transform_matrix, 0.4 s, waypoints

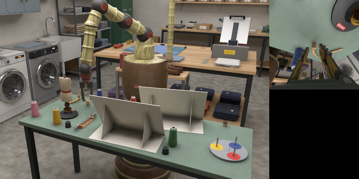R 389 -332 87, -36 -20 -91, 48 -88 0, 40. Base. Camera 1934 559 805, -89 -30 -35, -32 95 1
matrix: 0.799 0.481 -0.360 0.389 0.438 -0.877 -0.200 -0.332 -0.411 0.002 -0.912 0.087; gripper: 0.040
base: 0.000 0.000 0.000

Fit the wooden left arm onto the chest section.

matrix: 0.802 0.481 -0.354 0.378 0.441 -0.877 -0.193 -0.338 -0.403 -0.001 -0.915 0.027
